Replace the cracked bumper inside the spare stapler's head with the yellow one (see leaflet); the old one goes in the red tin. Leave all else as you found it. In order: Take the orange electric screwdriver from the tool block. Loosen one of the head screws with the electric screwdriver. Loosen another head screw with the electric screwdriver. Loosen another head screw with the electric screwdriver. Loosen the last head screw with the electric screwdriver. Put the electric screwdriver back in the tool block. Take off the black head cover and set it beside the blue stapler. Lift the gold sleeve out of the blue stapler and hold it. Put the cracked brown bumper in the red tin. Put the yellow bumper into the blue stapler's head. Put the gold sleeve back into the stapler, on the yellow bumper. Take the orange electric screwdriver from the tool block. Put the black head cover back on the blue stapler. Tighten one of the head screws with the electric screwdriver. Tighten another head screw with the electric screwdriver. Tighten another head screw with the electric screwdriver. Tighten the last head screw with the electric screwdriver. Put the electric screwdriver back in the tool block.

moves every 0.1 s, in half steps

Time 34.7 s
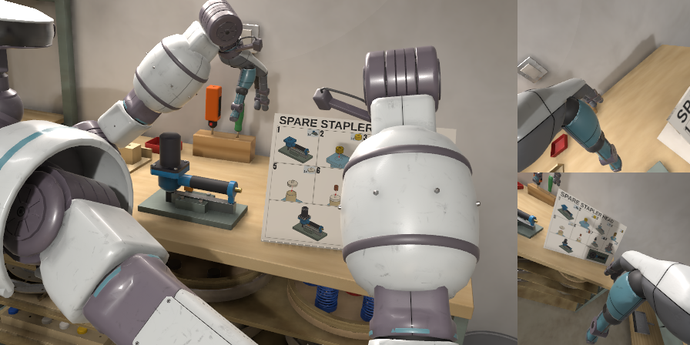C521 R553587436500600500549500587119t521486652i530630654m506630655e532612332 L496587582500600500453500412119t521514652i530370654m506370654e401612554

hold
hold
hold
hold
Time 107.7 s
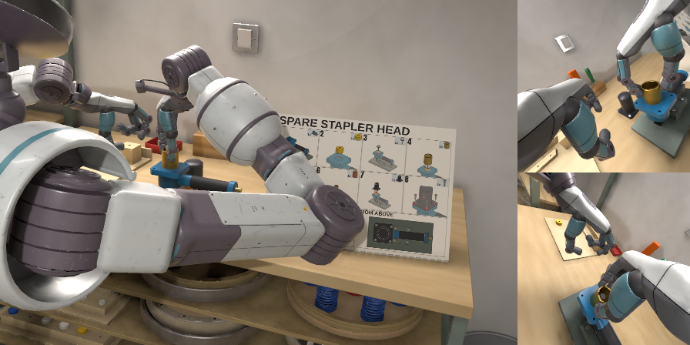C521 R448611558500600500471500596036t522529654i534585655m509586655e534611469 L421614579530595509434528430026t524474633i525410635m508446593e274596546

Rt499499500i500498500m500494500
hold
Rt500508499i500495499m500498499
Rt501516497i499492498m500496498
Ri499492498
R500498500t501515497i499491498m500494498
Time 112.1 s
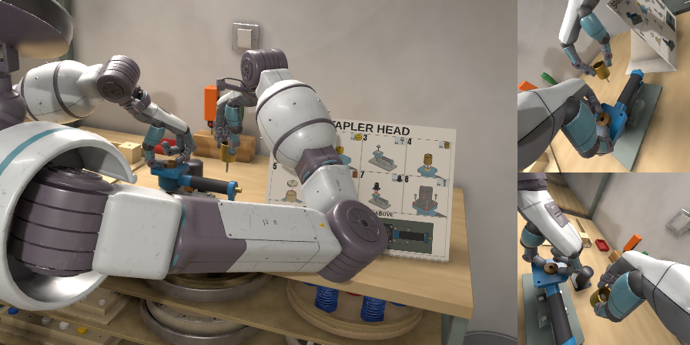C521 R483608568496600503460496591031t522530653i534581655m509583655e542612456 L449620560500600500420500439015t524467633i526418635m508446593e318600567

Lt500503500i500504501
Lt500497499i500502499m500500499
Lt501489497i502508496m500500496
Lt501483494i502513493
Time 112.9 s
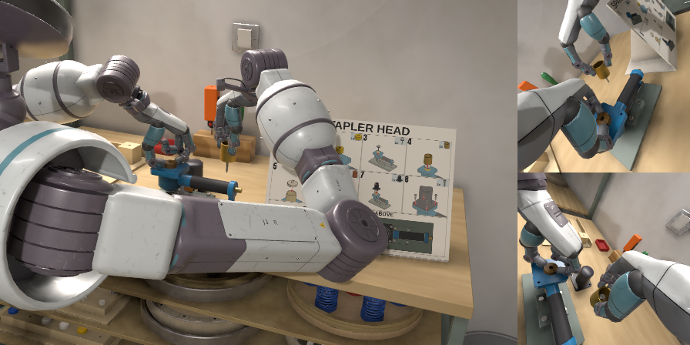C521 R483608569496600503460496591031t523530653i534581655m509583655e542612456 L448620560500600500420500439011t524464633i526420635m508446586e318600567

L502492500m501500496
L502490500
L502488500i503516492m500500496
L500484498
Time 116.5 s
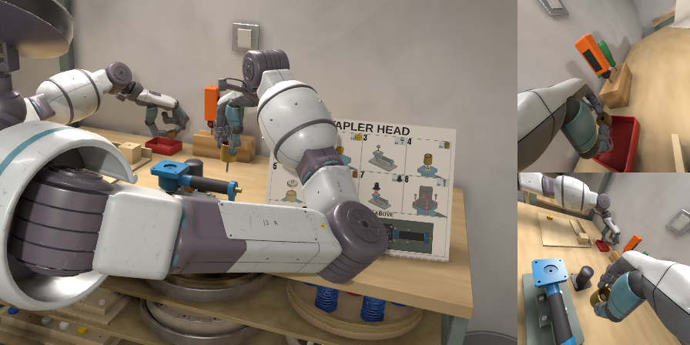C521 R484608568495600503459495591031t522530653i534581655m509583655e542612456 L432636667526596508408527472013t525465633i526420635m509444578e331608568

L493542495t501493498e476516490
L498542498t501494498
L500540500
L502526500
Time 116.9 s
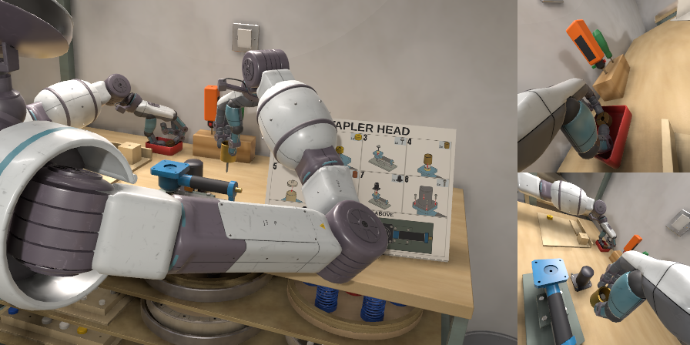C521 R484608568495600503459495591031t522530653i534581655m509583655e542612456 L432644667526596508409527470013t525465633i526420635m509444578e329612567

L500512498
L500506500500498500500i501508497
L500506502t501491497i502510496
Lt501490496i502511495
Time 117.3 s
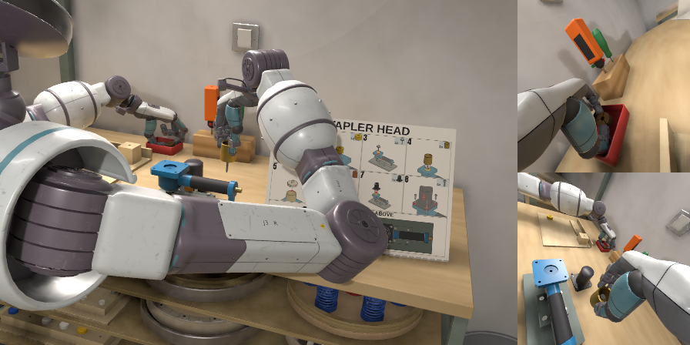C521 R484608568495600503459495591031t522530653i534581655m509583655e542612456 L432645667527596509409528470013t525465633i526420635m509444578e328612566

Lt501492497i502509496
Lt500497499i500503499
Lt500501500i500499500
hold
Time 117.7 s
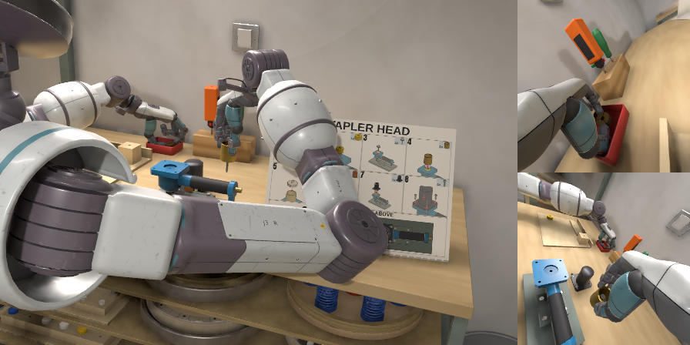C521 R484608568495600503459495591031t522530653i534581655m509583655e542612456 L432645667527596509409528470014t525466633i526419635m509444578e328612566

Lt500502500i500499500
hold
Lt500503500i499497500
Lt500504500
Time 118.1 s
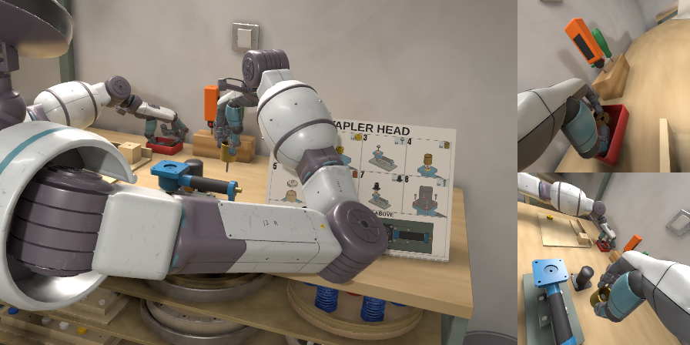C521 R484608568495600503459495591031t522530653i534581655m509583655e542612456 L432645667526596509409528470016t525467632i526418634m509444578e328612566

Li499496500
Lt500504501i499497501
L498500500i499497501
L498484500i499497502
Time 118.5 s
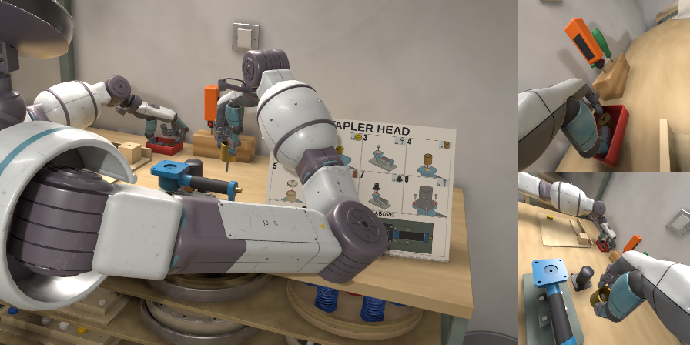C521 R484608568495600503459495591031t522530653i534581655m509583655e542612456 L432644667526596509409527470020t525470633i525415634m509444578e328612566

L498464500
L495446493t499500500i500499500m500500502
L488438478498498502500t499498500i500501500m500501507
L469444453498494502500m500502509e429478491
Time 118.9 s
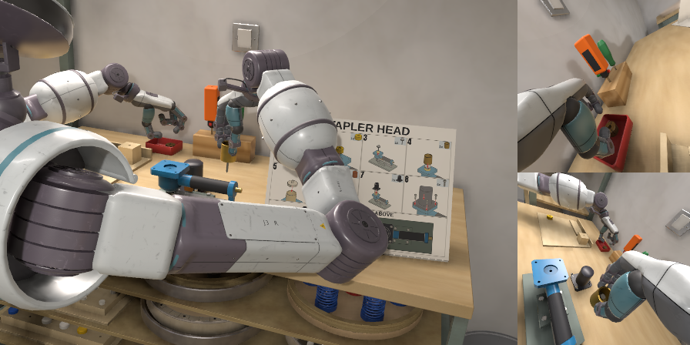C521 R484608568495600503459495591031t522530653i534581655m509583655e542612456 L430633664525596508409527468020t524470633i525414635m509445583e325609567

L454454427497490505500m500502509
L443462413495486505500m500500507
L444460409495486505500m499500505
L444462409495488505500
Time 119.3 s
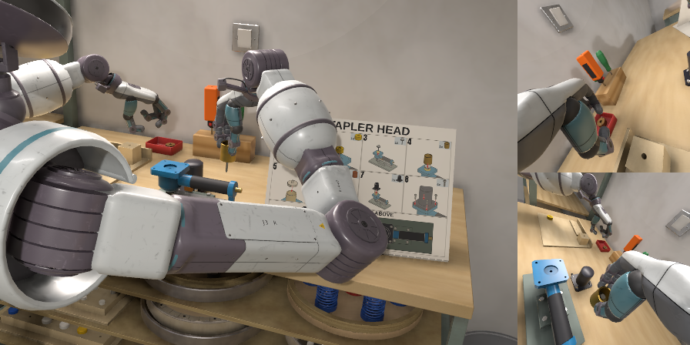C521 R483608568495600503459495591031t522530653i534581655m509583655e542612456 L418624646521597509412523458018t524469633i525415636m508446592e302605561

L444462409493488505500e410466464
L444462411493488505500m500500501
L442460411493488505500
L444462411493488505500
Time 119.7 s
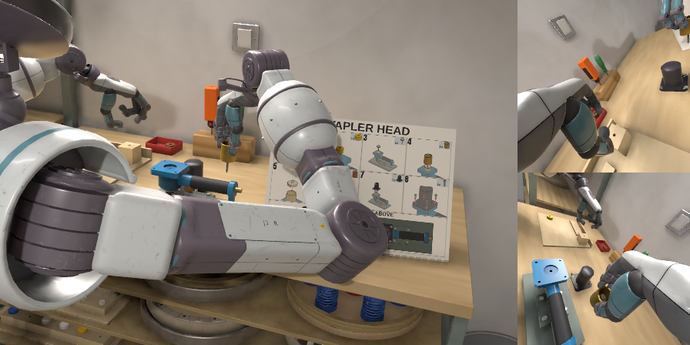C521 R484608568495600503459495591031t522530653i534581655m509583655e542612456 L406616627516598508416518449018t524469633i525415636m508446593e284598552

L444462411495488505500
L444462411495488505500
L440462412493488505500e438460453
L437468416493486507500e437458449
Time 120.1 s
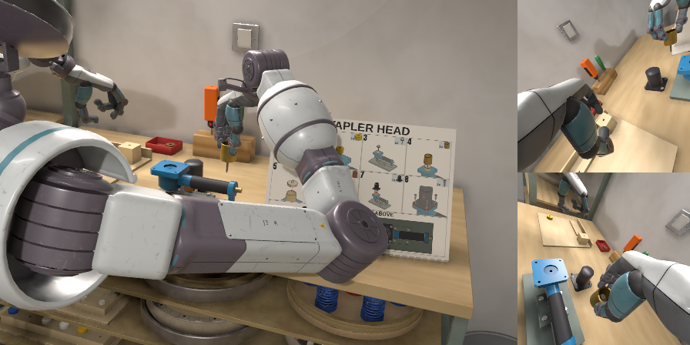C521 R484608568495600503459495591031t522530653i534581655m509583655e542612456 L393608608512599507421514441018t524469633i525415636m508446593e269591542

L429478428493486507500
L419508463493486507500
L410538499493484507500
R498500502500500498500 L409560524493484505500
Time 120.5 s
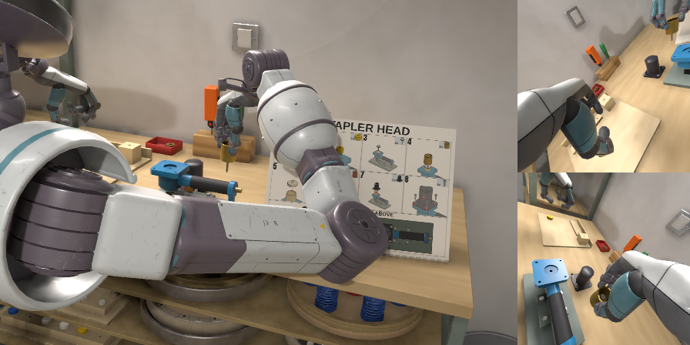C521 R484608568495600503459495591031t522530653i534581655m509583655e542612456 L375611602506600505428508431018t524469633i525415636m508446593e256584529

L413564533495486505500
L415564535495488505500
L417562534495488507500
L419560534497486507500
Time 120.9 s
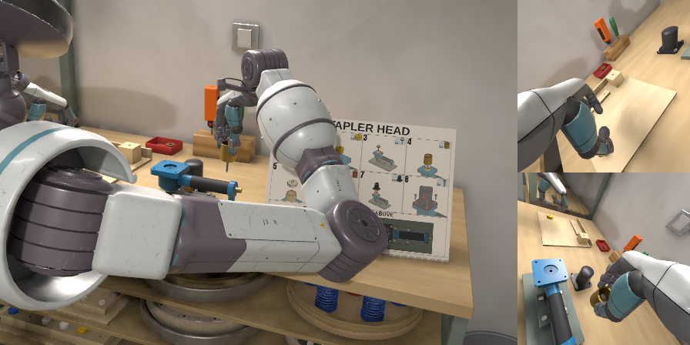C521 R484608568496600503459495591031t522530653i534581655m509583655e542612456 L357625609502600501434502425018t524469633i525415636m508446593e248580520

L424556531497488505500
L445548523499492504500
L470540512498494502500
L489522504
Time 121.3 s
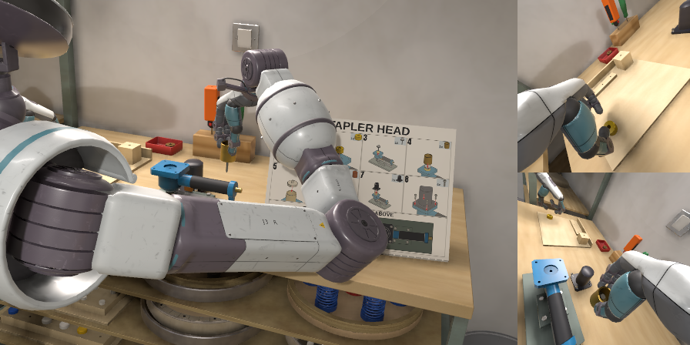C521 R483608569496600503459495591031t522530653i534581655m509583655e542612456 L346635613500600499439500421018t524469633i525415636m508446593e246578516

hold
hold
hold
hold
L498520502t500501500i500498499
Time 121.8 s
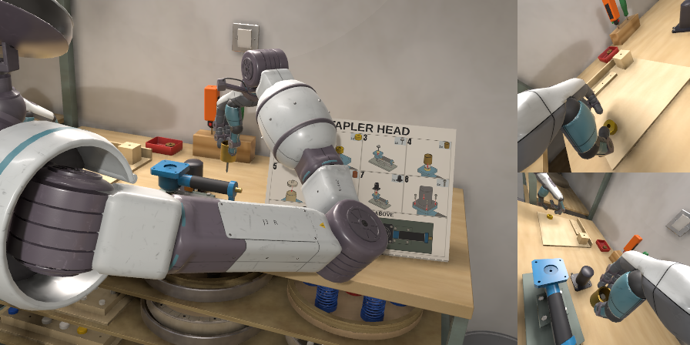C521 R483608568496600503459495591031t522530653i534581655m509583655e542612456 L346635613500600499439500421018t524469633i525415636m508446593e246578515

L494540503t500505500i499495499
L496546503
L498538500
L500522500
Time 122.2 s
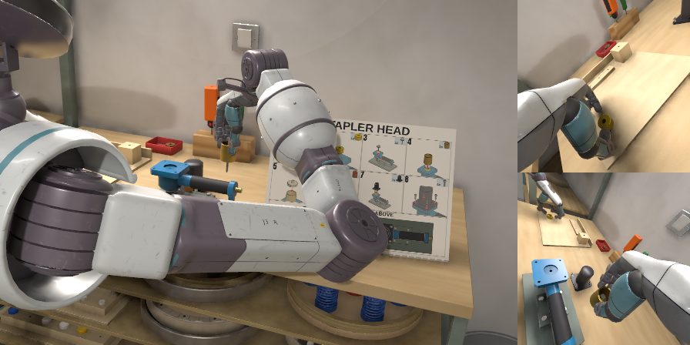C521 R483608569496600503459496591031t522530653i534581655m509583655e542612456 L346644614500600499439500421025t524474633i525410635m508446593e246579516

hold
hold
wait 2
Lt500498500i500501500
Lt500495500i500504500
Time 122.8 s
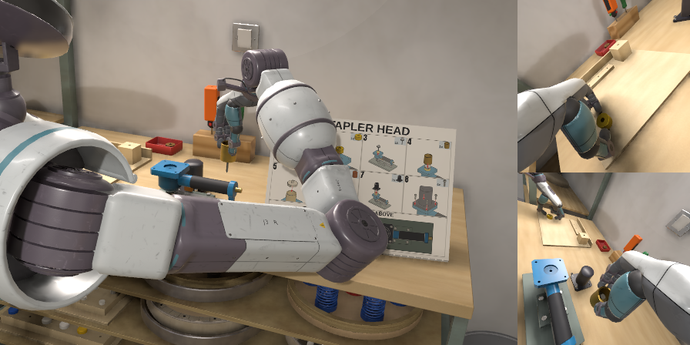C521 R483608569496600503459495591031t522530653i534581655m509583655e542612456 L346644614500600499439500421025t524473633i525410635m508446593e246579516

hold
Lt500496500i501504500
Li501504500
Li501504500
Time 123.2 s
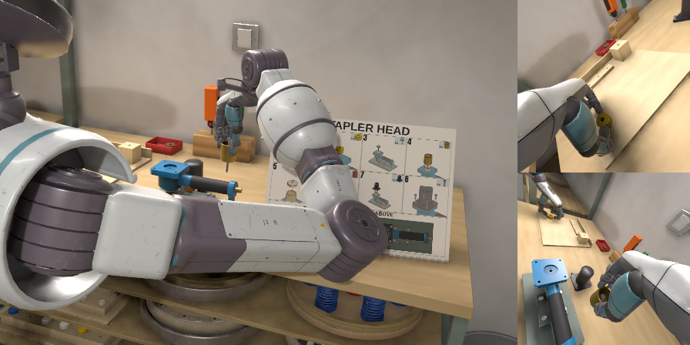C521 R483608569496600503459495591031t522530653i534581655m509583655e542612456 L346644614500600499439500421017t524468633i526416635m508446593e246579516

Lt500498500i500504501
Lt500497500i500504501
Lt500497500i500505500
Lt500501500i500501500
Lt500498499i500504498m500500498
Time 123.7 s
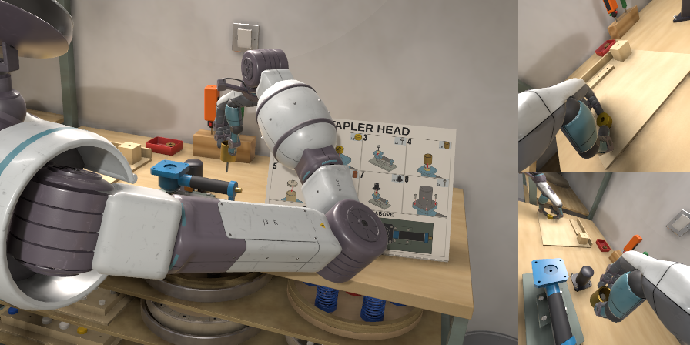C521 R483608568496600503459495591031t522530653i534581655m509583655e542612456 L346644614500600499439500421014t524467633i526420636m508446593e246579516

Lt500493497i501507496m500501496
L500498500t501490496i502509495
L500480500i502508497m500500496
L506460497t501490497i502510497m500500496
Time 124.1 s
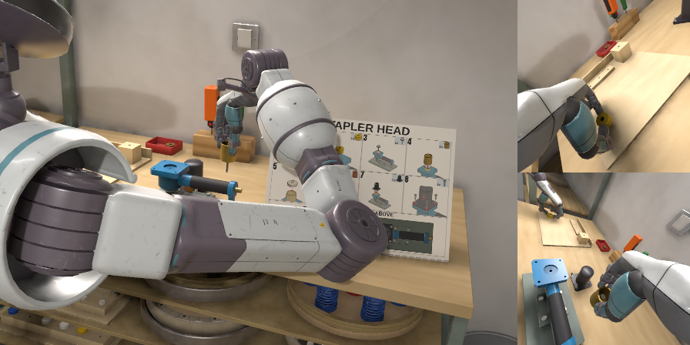C521 R483608569496600503459496591031t522530653i534581655m509583655e542612456 L346642614500600500439500421011t524465632i527420635m508446588e246579516

L528448485500502500500m501500496
L554446471500506500500i501510496m501500496
L574448463500506502500m500500496
L585452457500506502500
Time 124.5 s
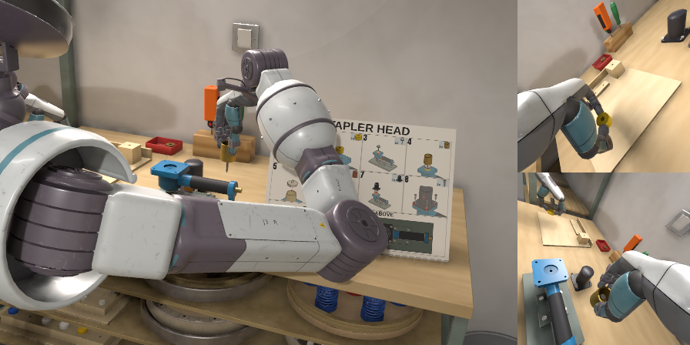C521 R483608568496600503459496591031t522530653i534581655m509583655e542612456 L358630607500600500436500423011t524465633i526421635m509446583e248580519

L593460452500508500500m500500497
L594466449500508500500e536522548
L596474449498508500500m500499498e545524554
L598478451500508500500e550526558
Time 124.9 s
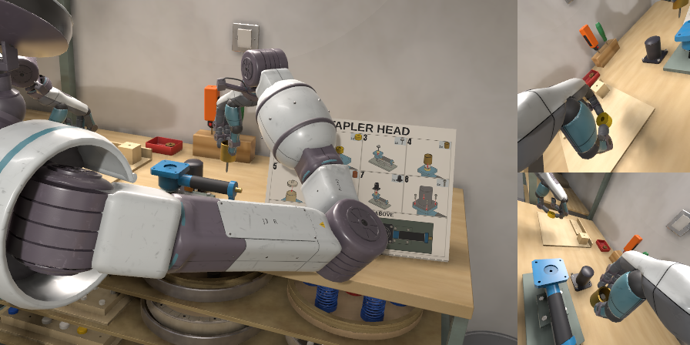C521 R483608568496600503459496591031t522530653i534581655m509583655e542611456 L379623596500600500432500427011t524465633i526421635m509446580e256586529

L600484448500508500500m500498498e556530560
L600482448500508500500e565528563
L598482449498506498500
L598482449498506498500
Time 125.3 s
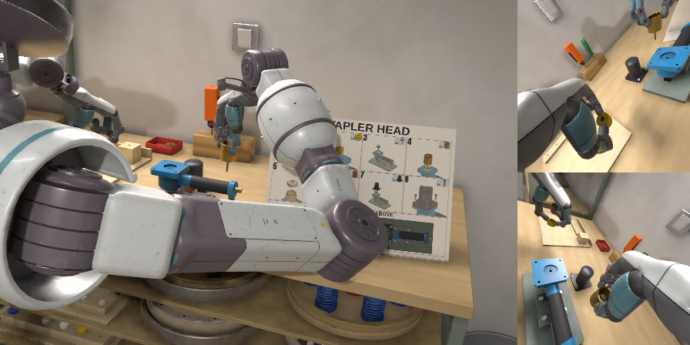C521 R483608569496600503459496591031t522530653i534581655m509583655e542611456 L400619585500600500428500430012t524465633i526421635m509444579e269592542

L598482449500508500500
L598482449500508500500e593518562
L598482451500508500500e593510558
L598482449500508500500e600508554
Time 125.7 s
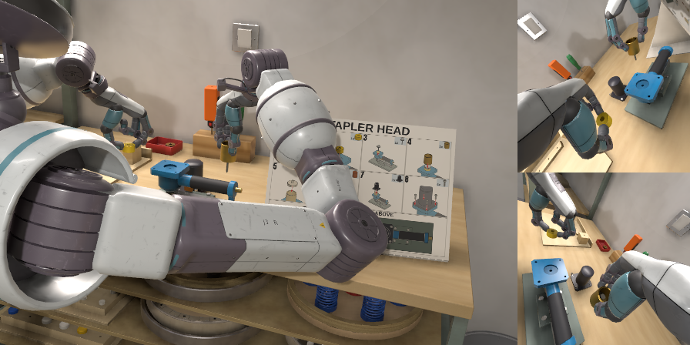C521 R484608569496600503459496591031t522530653i534581655m509583655e542612456 L422615574500600500425500434012t524465633i526421635m509444579e289596556

L598482449500508500500e607508551
L598482449500508500500e611506546
L595484451500506500500e605502539
L585488455500506498500e595500529
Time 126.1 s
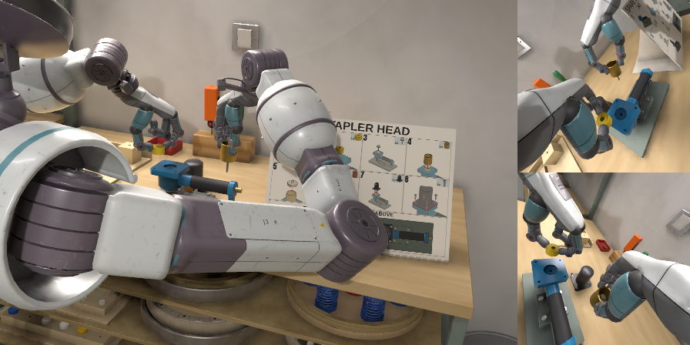C521 R484608569496600503459496591031t522530653i534581655m509583655e542612456 L443612563500600500421500438012t524465633i526421635m509444578e312597566

L557510469
L528526485
L507522497
hold
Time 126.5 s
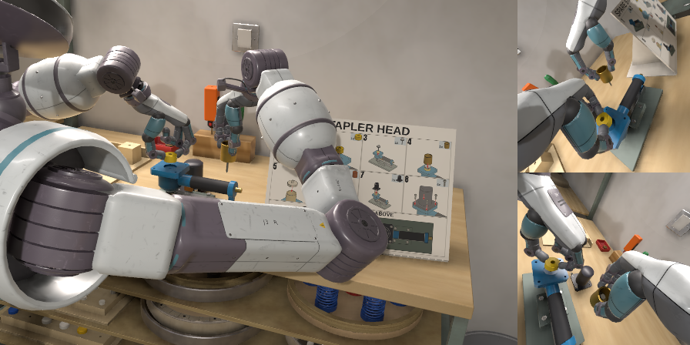C521 R483608569496600503459496591031t522530653i534581655m509583655e542612456 L449615560500600500421500439012t524465633i526421635m509444578e320599568

L500502500500502500500
hold
hold
hold
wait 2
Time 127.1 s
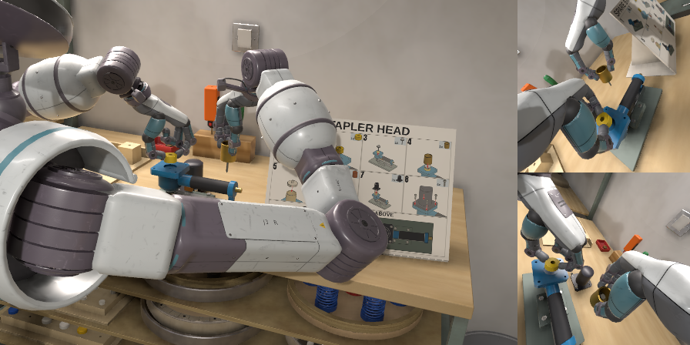C521 R483608569496600503459495591031t522530653i534581655m509583655e542612456 L449615560500600500420500440012t524465633i526421635m509444578e320600568

hold
L500508498
L500516498
L500516500
L500510500500502500500
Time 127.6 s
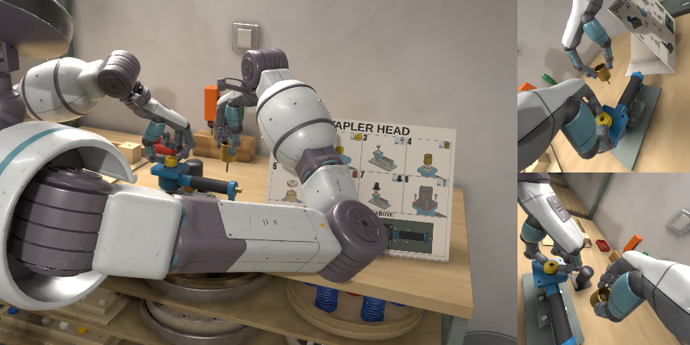C521 R483608569496600503459495591031t522530653i534581655m509583655e542612456 L449618560500600500420500440012t524465633i526421635m509444578e320601567

L500508500500514500500
L500506500500528500500
L500504502500536498500
L500504502500532498500
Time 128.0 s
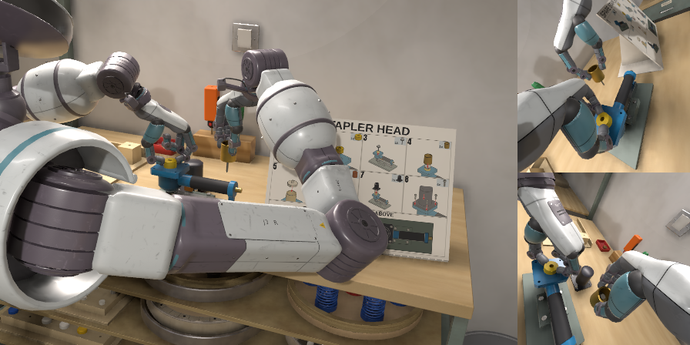C521 R483608568496600503459495591031t522530653i534581655m509583655e542612456 L449619560500600500411500455012t524465633i526421635m509444578e317602566

L500504500500506500500e494496499
L500504498500478500500
L500504498500466500500
L498504498500466500500
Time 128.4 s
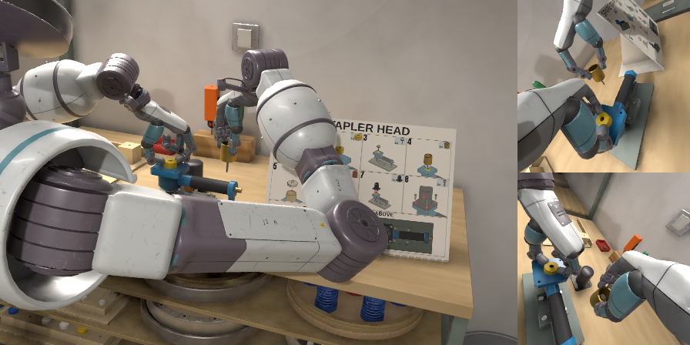C521 R483608568496600503459495591031t522530653i534581655m509583655e542612456 L449620560500600500415500448012t524465633i526421635m509444578e318602566

L498502500500478500500
L500502500
hold
hold
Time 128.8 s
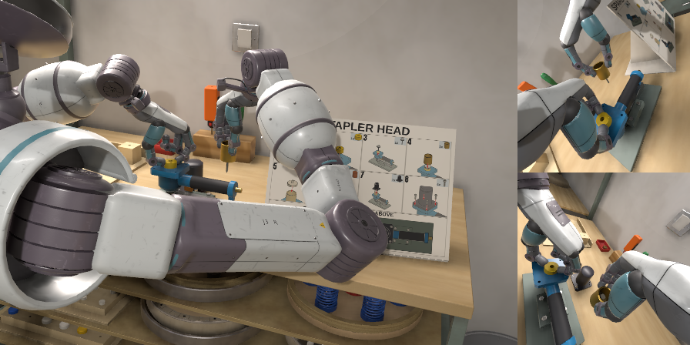C521 R483608568496600503459495591031t522530653i534581655m509583655e542612456 L449620560501600500420500440012t524465632i526420635m509444578e319602567

hold
Rt501520495i498490498 L500506500500508502500t502485495i503517492m500500501
L500510500500516502500t504476490i505524486
L500514500500518500500t504476489
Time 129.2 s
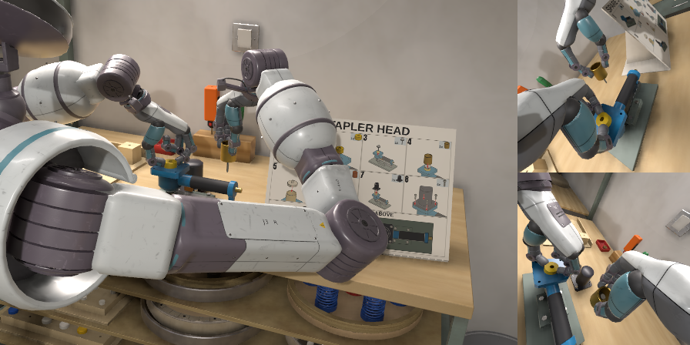C521 R483608568496600503459495591032t522531653i534582655m509583655e542612456 L449620560500600500416500446012t524464632i526421635m509444579e319602567

L500516500500516500500t504475489i505526486
L500518500500510500500m500500499
L500522498
L500524498
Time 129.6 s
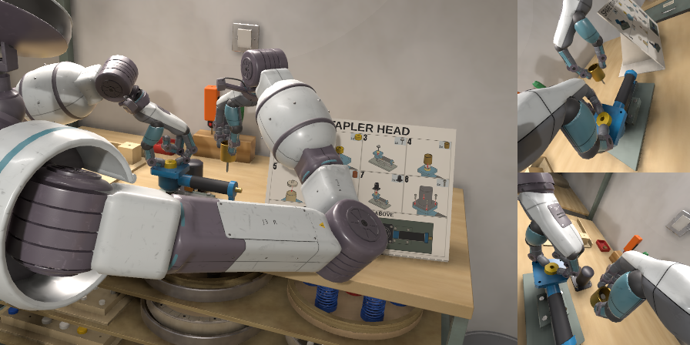C521 R483608568496600503459495591032t522531653i534582656m509583655e542612456 L449621561501600501413502451012t525465632i527421635m509444579e317603566

L500526498
hold
hold
L501518496
L501512496
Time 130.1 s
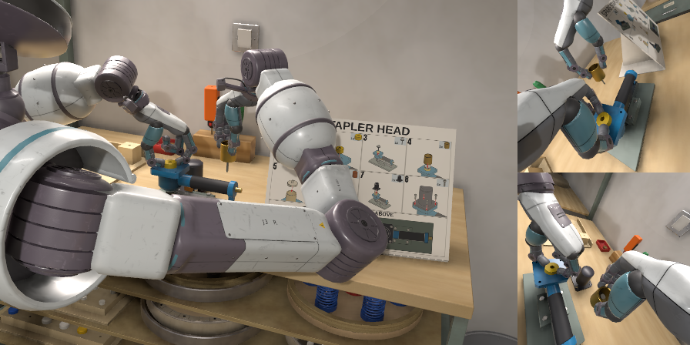C521 R483608568496600503459495591032t522531653i534582656m509583655e542612456 L449621561502600501413502451012t525465632i528421635m509444578e316603566

L501504496
L499498496
hold
hold
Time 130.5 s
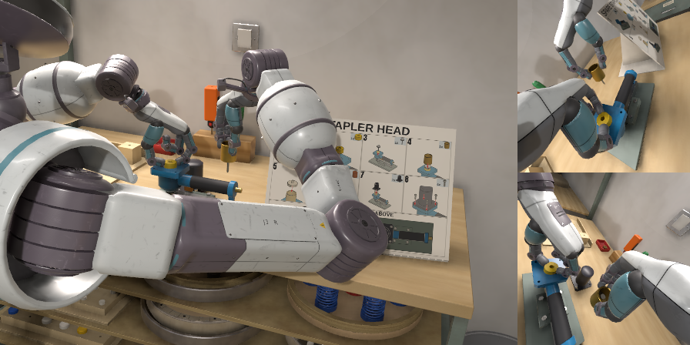C521 R484608569496600503459496591032t522531653i534582656m509583655e542612456 L449620561501600500413501451011t525464633i528421636m509444578e317603566

hold
L502500498
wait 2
Lt501487495i501514494
Lt500501500i500501500
Li500499500
hold
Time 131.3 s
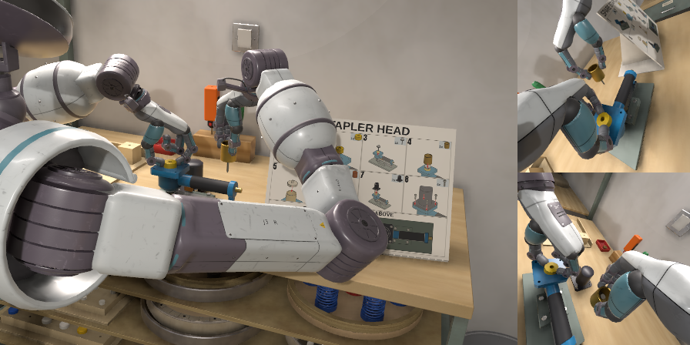C521 R483608568496600503459495591032t522531653i534582656m509583655e542612456 L449620560500600500413500451014t525466633i527419636m509444578e317603566

L500502498t500501500i500499500
hold
Lt501505500i500495500m500500501
Lt500510500i498490499m500501506
Li498489499m500500507
Lt499503500i497491499m500500507
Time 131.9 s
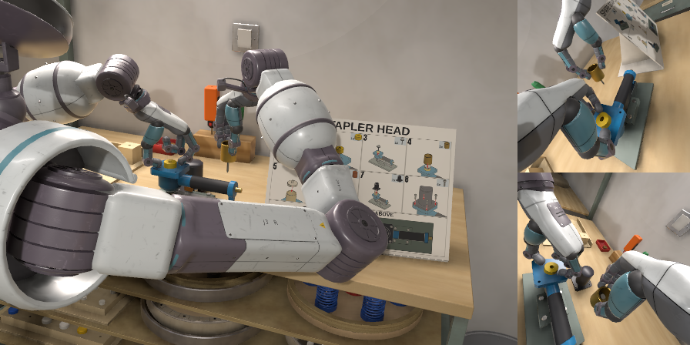C521 R483608568496600503459495591032t522531653i534582656m509583655e542612456 L449620560500600500413500451027t525475633i526410635m509445583e317603566

Lm500500507
Lm500501506
Lt500499500m500501505
Li499501501
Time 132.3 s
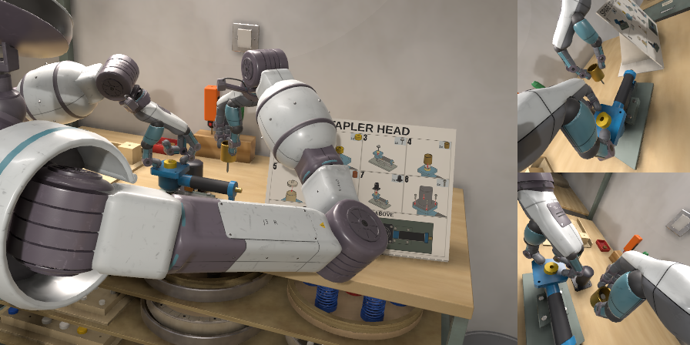C521 R483608568496600503459495591032t522531653i534582656m509583655e542612456 L449620560500600500413500451028t524474633i524406634m509446591e317603566

Li499502501
hold
Li499503500
hold
R494488499500502500500 L500492500i500503500m500500501e500488502
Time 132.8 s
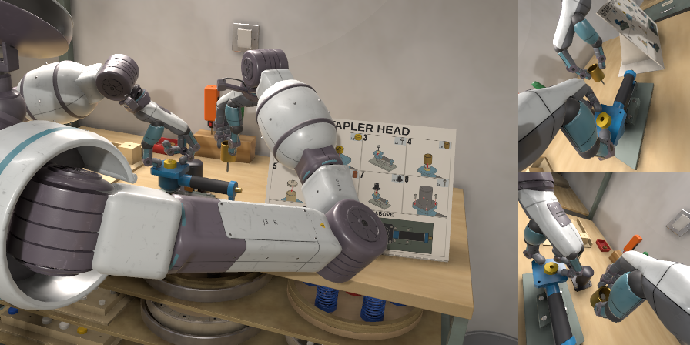C521 R483608568496600503459496591032t522531653i534582656m509583655e542612456 L449620560500600500413500451026t524474633i525409635m509446592e317603566

R483470495500504500500 L500472500
R466446490500504498500 L485464509499496496500
R451426487497506496500 L458472524502490487500
R431426483497508496500e488448543 L434484539504482479500
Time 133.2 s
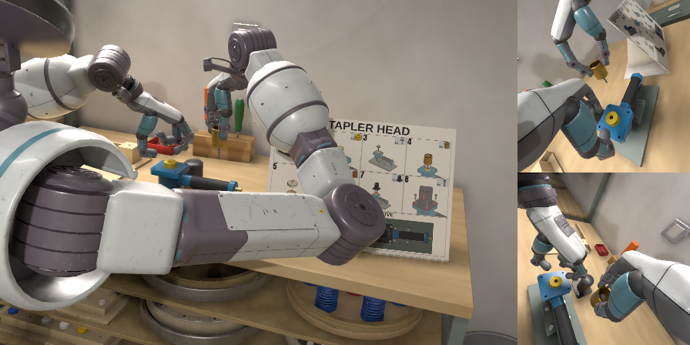C521 R476596566497600502463497593032t522531653i534582656m509583655e541606461 L444614564506600501415506447025t524473633i525411635m509446593e312600565

R410450479497510496500e482460544 L420496548503478475500
R399478474497510496500e476474545 L418502550503478475500
R399500474497508496500e472486544 L420504550503478475500
R419514479498506498500e474496535 L429506544504480477500
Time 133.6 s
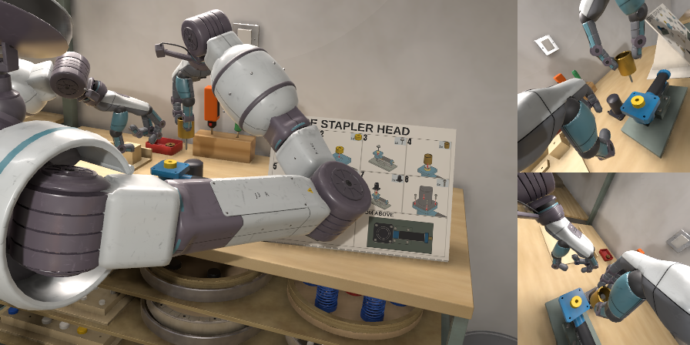C521 R454592561500600501469499595032t522531653i534582656m509583655e536599471 L427614575524597506428522434025t524473633i525411635m509446593e286601553

R444518486498504500500 L445504533503484481500
R470516492498502500500 L465502521502490489500
L487502509501496496500
hold
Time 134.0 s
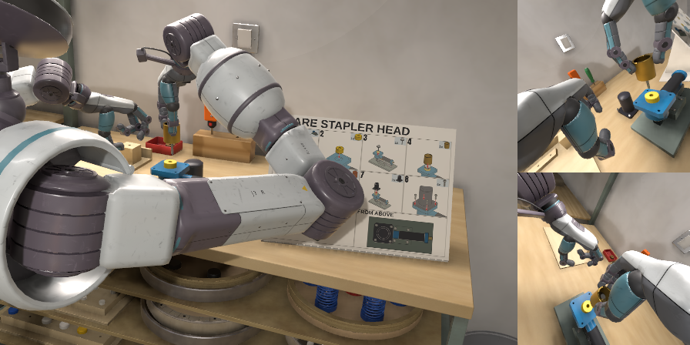C521 R449595559500600500470500595032t522531653i534582656m509583655e534600474 L421614578531595509434528430025t524473633i525411635m509446593e274599545

L502500500
R500500500
hold
R500500500
hold
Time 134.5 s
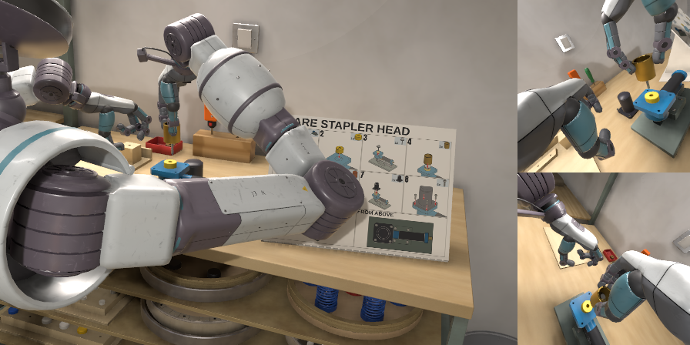C521 R449595559500600500470500595032t522531653i534582656m509583655e534600474 L421614578530595509434528430025t524473633i525411635m509446593e274599545

hold
hold
R498506498
R495510497
R495514497
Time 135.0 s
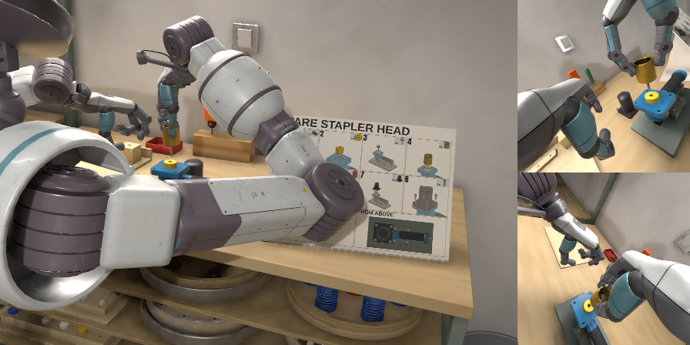C521 R448596559500600500470500595032t522531653i534582656m509583655e534601474 L421614578530595509434528430025t524473633i525411635m509446593e274599546

R495514497
R497514496
R498514498
R500518500
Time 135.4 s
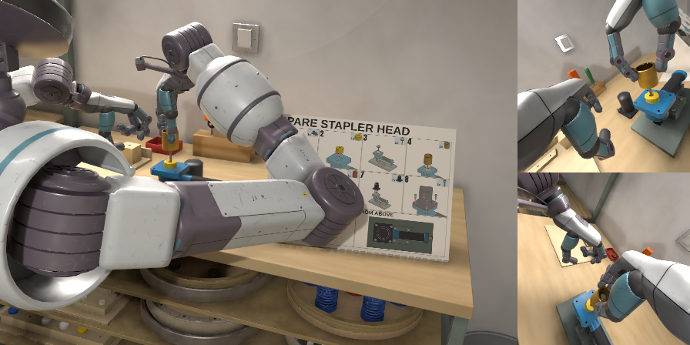C521 R448600558500600500470500595032t522531653i534582656m509583655e534603473 L421614578530595509434528430025t524473633i525411635m509446593e274599546

R500518500
R500512500
hold
hold
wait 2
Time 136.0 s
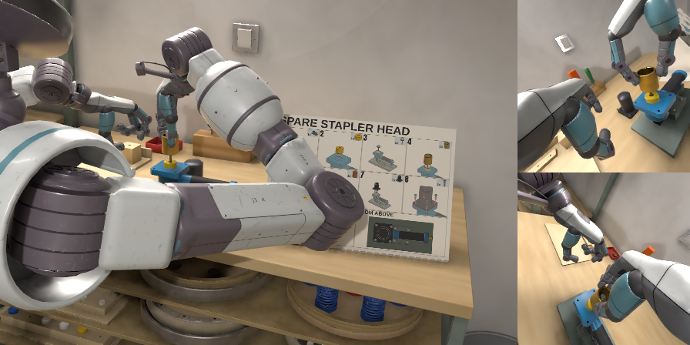C521 R448602558500600500470500595032t522531653i534582656m509583655e534605472 L421614578530595509434528430025t524473633i525411635m509446593e274599546

R500510500498502502500
R500522500499502504500
R500528500
R500524500500496502500
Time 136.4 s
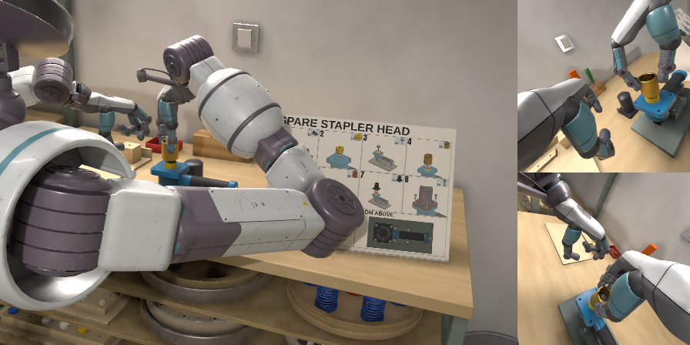C521 R448606558498600499471500596032t522531653i534582656m509583655e534608471 L421614578530595509434528430025t524473633i525411635m509446593e274599546

R500518500500484502500
R500512500500470500500
R502510500500464500500
R500510500500468500500
